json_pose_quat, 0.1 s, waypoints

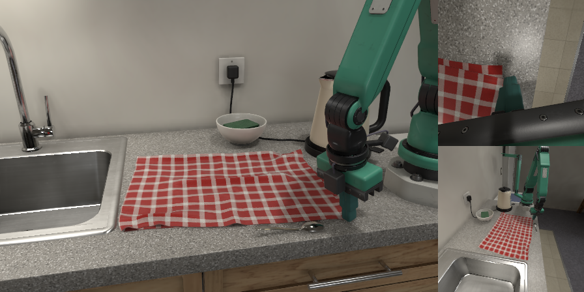R 110 223 15, -10 -20 -98, -90 44 0, 0. Camera -6 842 400, 52 -76 -38, -83 -56 -1
{"arm": {"position": [0.110, 0.223, 0.015], "rotation": [0.095, 0.528, -0.842, 0.058], "gripper": 0.000}}

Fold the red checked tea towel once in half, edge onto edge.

{"arm": {"position": [0.106, 0.214, 0.014]}}
